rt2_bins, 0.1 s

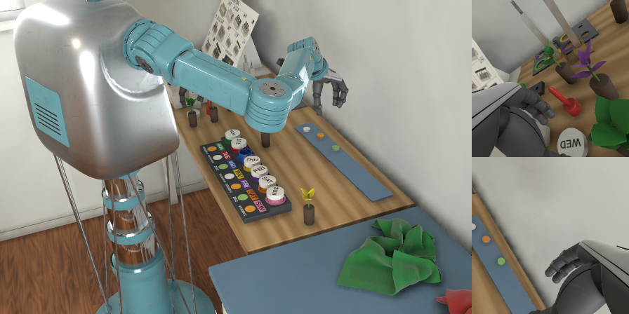R 468 -401 243, 0 0 -100, 100 -9 0, 54, tips 15 12 125, 21 81 125, 4 81 125. L 485 245 59, 0 0 -100, -100 4 0, 59, tips 15 -10 125, 21 -84 126, 4 -84 125. Base. Camera -688 -1311 983, 56 64 -52, 72 -69 -8

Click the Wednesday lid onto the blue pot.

0 128 128 128 128 128 128 112 128 128 128 128 128 128 128 128 128 128 128 120 128 128 128 97 128 128 128 128 128 128 128 128 128 128 128 128
